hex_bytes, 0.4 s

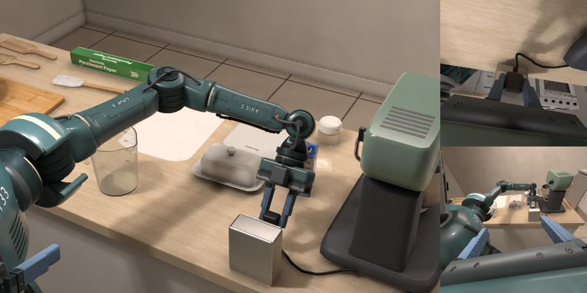R -276 557 549, 38 33 86, 93 -13 -36, 110. L 96 886 949, -29 79 -54, 85 -4 -52, 35. Camera 967, -1 59 81, 100 2 0

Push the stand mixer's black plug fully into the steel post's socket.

8008008008008008000007FD7FE85681E7E1763FFF
